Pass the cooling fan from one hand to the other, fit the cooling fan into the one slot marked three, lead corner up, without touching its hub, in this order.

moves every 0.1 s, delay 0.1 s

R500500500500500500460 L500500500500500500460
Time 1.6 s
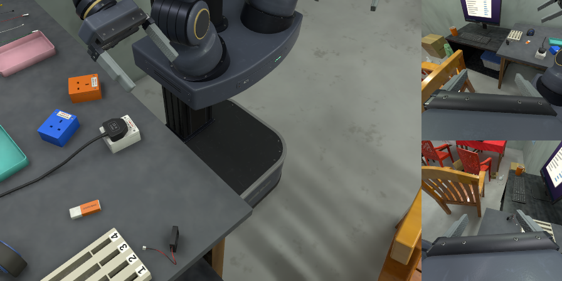C553 R476617382565553446446483418110e483555468 L572622440464547419411510545110e568561554

R499500499502501499460 L495502495501500500460
R498502497505502497460 L487504488501499500460
R497504494509503495500 L477507477502498500500
R496505492513504494460 L468511468503498500500
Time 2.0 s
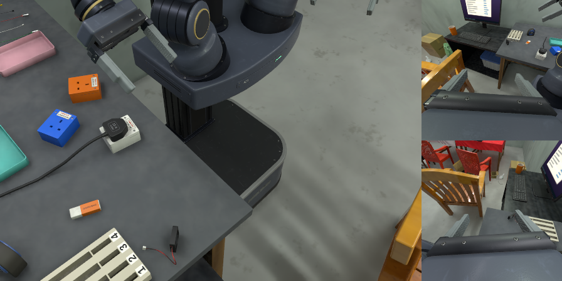C553 R475618380566554448443492418090e482555465 L567624435465549420411509544096e571560550

R495506491515505493468 L464513463504498499460
R494506491515506492500 L463513462504497499460
R494506490515506492500 L463513462503497500470
R495505491515505492500 L462513462503498500500
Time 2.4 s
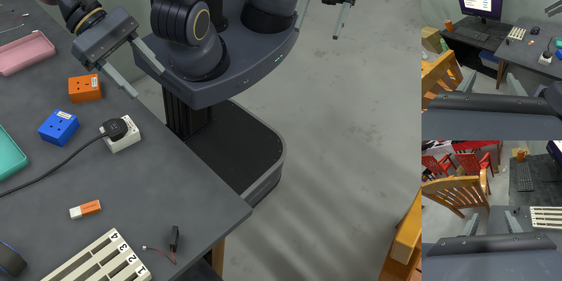C553 R473621376569558456437516424058e478553456 L551629418469553422409507541069e577557530

R495505491515505492500 L463513462503498500500
R495505491515505492500 L462513462503498500500
R495505491515506492500 L463514462503497500500
R495505492515506492500 L462513462503498500500
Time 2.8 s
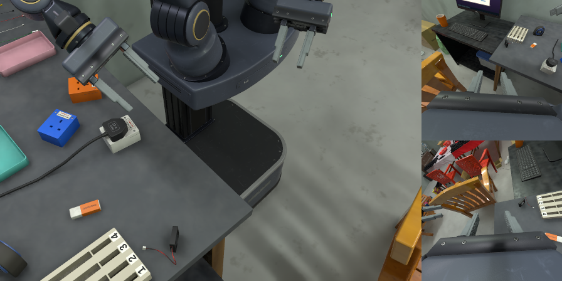C553 R471623372572558463435540435058e473554447 L535636402471558424408506539040e577557506

R495505492514505492500 L464513462503498500500e468505452
R495505492515505492500 L463514461503498499500e467508453
R495504492515505493500 L464514462503498499500e479515453
R496504492515506493500 L465514463503497500500e485520452
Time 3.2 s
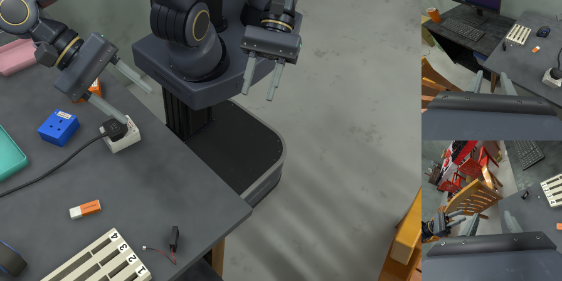C553 R468626368577557471436561452058e468555438 L519643385474562426407504537040e566561485

R496504492514506492500 L466515463503497500500
R495504491515506492500 L464516461503498500500
R495504491515505492500 L465518462503498500500
R496504492515505492500 L466519463503497500500
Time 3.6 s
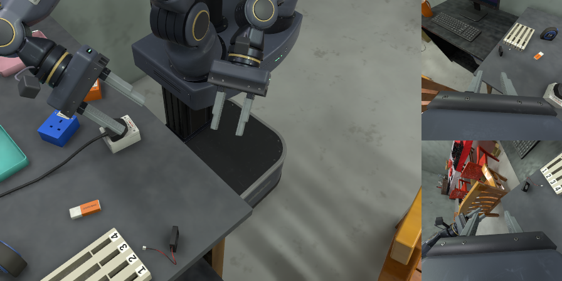C553 R466628364581554477441576473058e463557430 L504651369477566429406503533040e559573465

R496504492515505492500 L467520463503497500500
R495503492514505492500 L469521463504497500500
R495503492514505493500 L471524465504497499500
R496503493512505494500 L477524470504497499500
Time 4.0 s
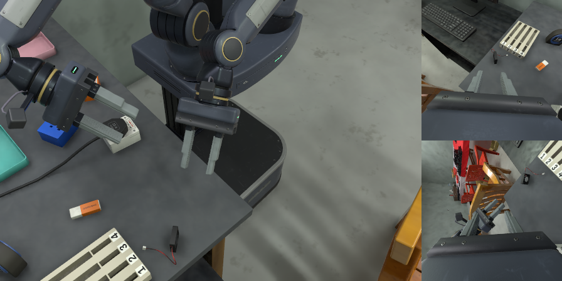C553 R464630360585549481449585492058e459560423 L492659355480571432404501529040e552586452

R497502495510504495500 L484522478503497500500
R498501497507503496500 L492518485503498500500
R499500499504502498500 L497511492502499500500
L500504497500499500500
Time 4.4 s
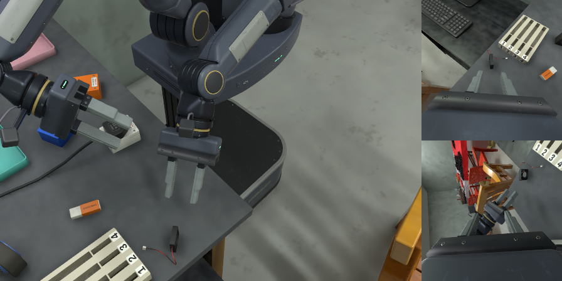C553 R463631357587546483455589507058e457563418 L486669346483575436403500526040e543602444

hold
hold
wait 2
L500498502
R500498502 L500497502
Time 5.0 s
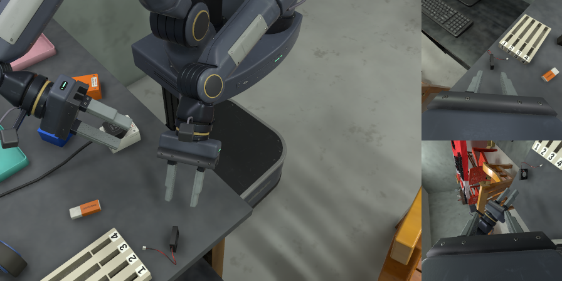C553 R463631357587546483455589508058e457563418 L486669346483574435403500525040e543604443

hold
hold
R500499502 L500500501
L498505496
L496511490
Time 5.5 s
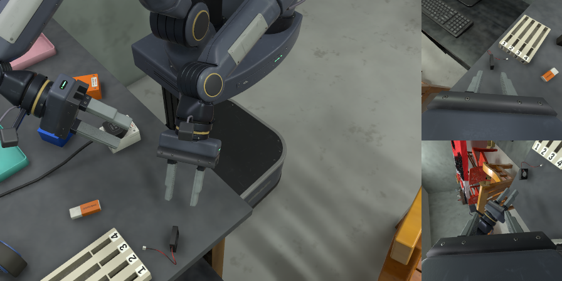C553 R463631358587546483455589508058e457563418 L486669345483574435403500525040e542605443

L495516485
L495517483
L496516486500499500500
L497512490
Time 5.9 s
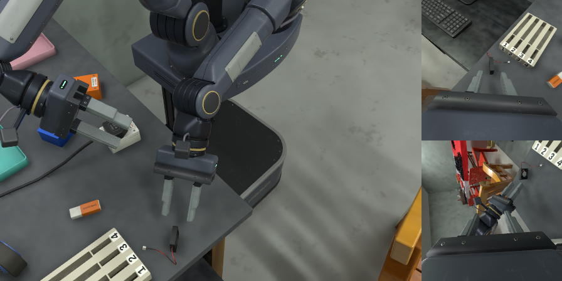C553 R463631358587546483454589508058e457563418 L483676338483575436403500525040e536617440

L498507494
L499504497
hold
hold
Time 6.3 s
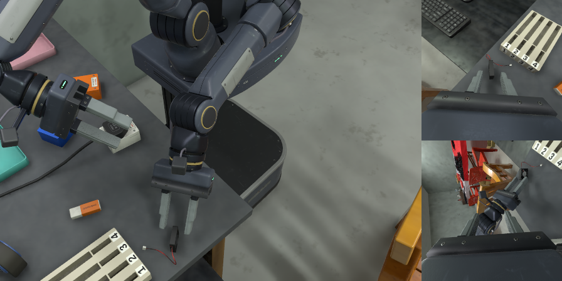C553 R463631358587546483455589508058e457563418 L483679336484575435403500525040e534622439

hold
L500499501500500500460
hold
L500499502
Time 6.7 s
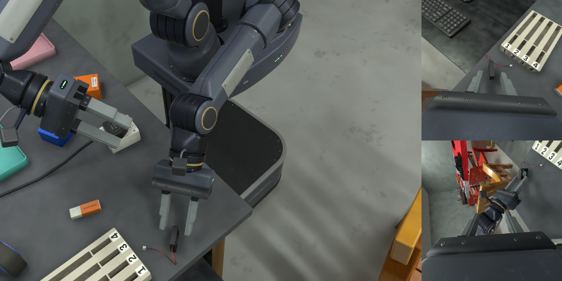C553 R463631358587546483455589508058e457563418 L483679335484575436403500525040e534622439

hold
hold
hold
L500498502
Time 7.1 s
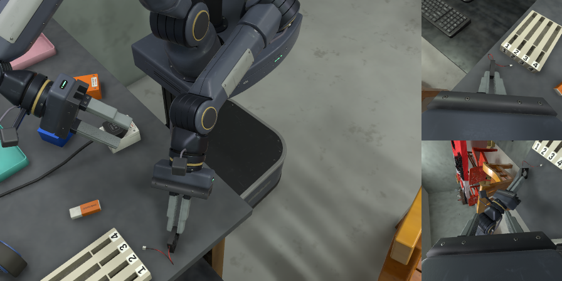C553 R463631358587546483455589508058e457563418 L483679336484575435403500525009e534622439

R502500501 L500493502500501501500
R505502501 L499486502499502502500
R508503500 L499478502499505504500
R510504500 L499472504499509505500
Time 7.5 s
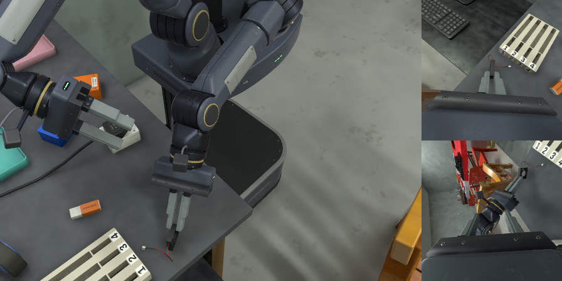C553 R465632357587546483455589507058e457563418 L482674336479574436404497528009e537619439

R511504500 L502468507498512507500
R511504500 L503466510498514509500
R511504499 L506468512498515510500
R510505499 L507472514498515510500
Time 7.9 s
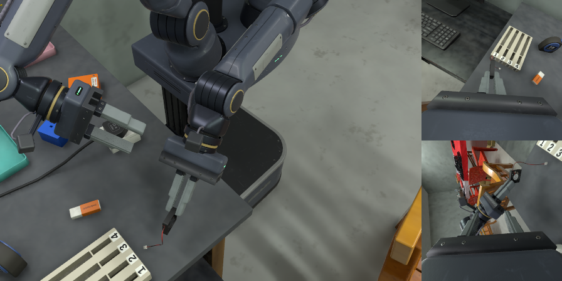C553 R470634357587546483455589508058e457563419 L484661339459568440412488546009e553613439

R510505500500499499500 L508475516498515509500e539500502
R511504500 L509478519498515509500e539504503
R511504499 L511480520498515510500
R511504499 L512483520498515510500
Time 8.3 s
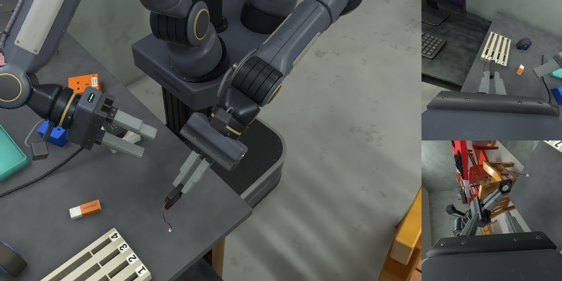C553 R474636356588545484455589507058e458563418 L488651346438559449426478564009e570614440

R510505500 L512486520498515510500
R510505500 L511488520498515509500
R509504500 L510489518498514508500
R508503500 L508492516499512507500
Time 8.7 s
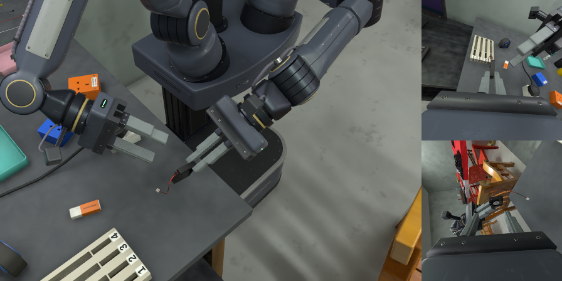C553 R479639355588545484455589507058e458563418 L493646354421549462445472579009e582623441

R506502500 L506495512499509506500
R504501501 L504496508499506504500
R502500501 L502497505499503503500
L500499503500501501500
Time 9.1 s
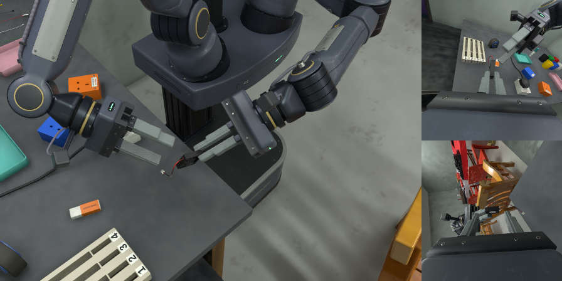C553 R481640355588545484455589507058e458563417 L494644357415543470455470584009e585628442

hold
L500499501
hold
hold
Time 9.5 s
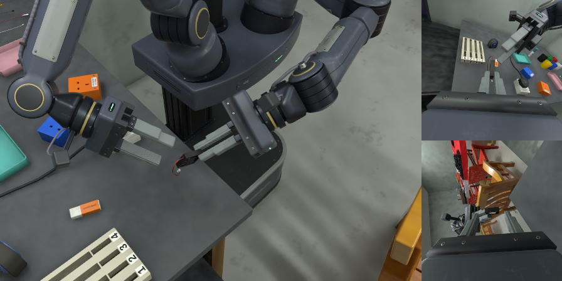C553 R481640354588545484455589507058e458563417 L494644357415543470455470584009e585628441

hold
hold
hold
hold
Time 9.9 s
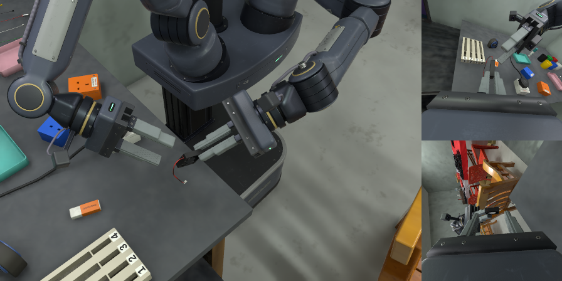C553 R481640354588545484455589507058e458563417 L494644357415543470455470584009e585628441

hold
hold
hold
hold
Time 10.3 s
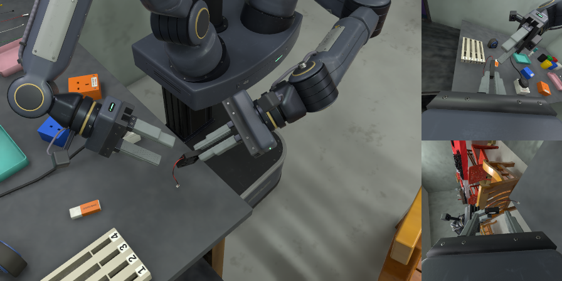C553 R481640354588545484455589507058e458563417 L494644357415543470455470584009e585628441

hold
hold
hold
hold
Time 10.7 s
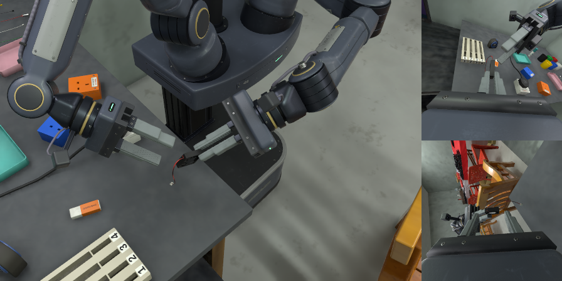C553 R481640354588545484455589507058e458563417 L494644357415543470455470584009e585628441

hold
hold
hold
hold
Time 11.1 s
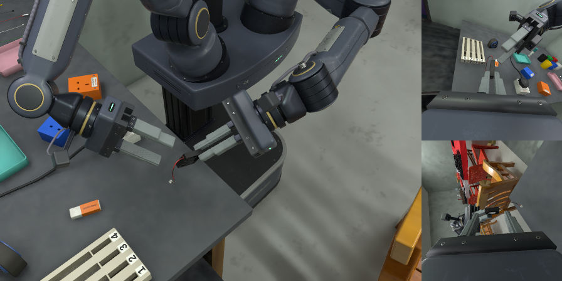C553 R481640354588545484455589507058e458563417 L494644357415543470455470584009e585628441

hold
hold
hold
hold
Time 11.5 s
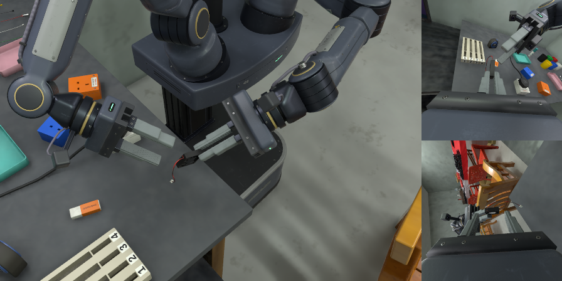C553 R481640354588545484455589507058e458563417 L494644357415543470455470584009e585628441

hold
hold
hold
R505501500499500500500
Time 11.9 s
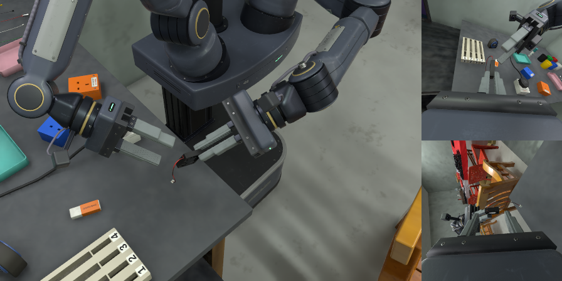C553 R481640354588545484455589507058e458563417 L494644357415543470455470584009e585628441

R509504499
R513507498499500501500
R514507498
R513505499499500500500
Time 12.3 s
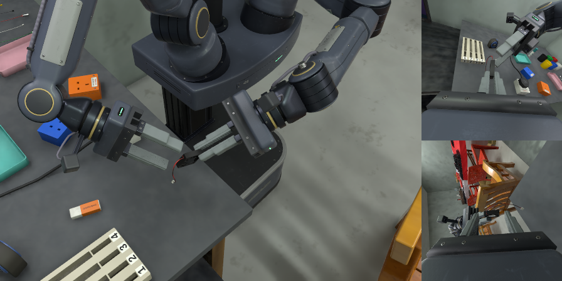C553 R486642353587546484455589506058e458563417 L494644357415543470455470584009e585628441

R510504499
R507503500
R505502501
hold
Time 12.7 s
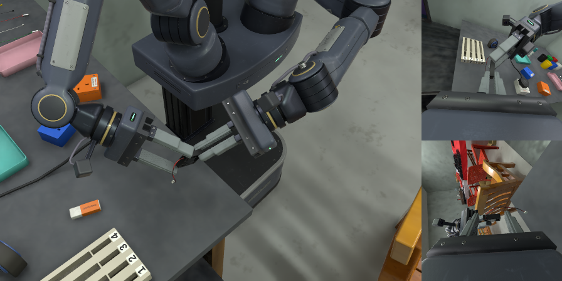C553 R489644353587546483455589506058e458564416 L494644357415543470455470584009e585628441

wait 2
R500499501499500500460
R500499501499500500460
R500499501500500500460
hold
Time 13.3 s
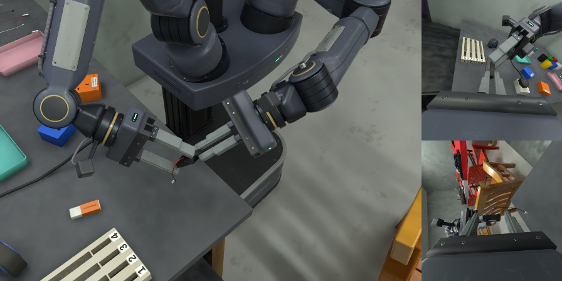C553 R489644353587545483455589505058e458564416 L494644357415543470455470584009e585628441

hold
R500499502500500500460
R500499502500500500490
R500499502500500500490
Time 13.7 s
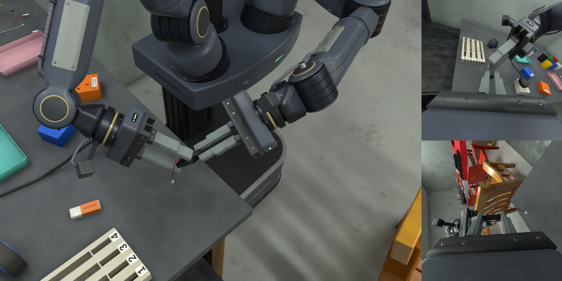C553 R489644353588545483455589505039e458564416 L494644357415543470455470584009e585628441

R500499501500500500490
hold
hold
hold
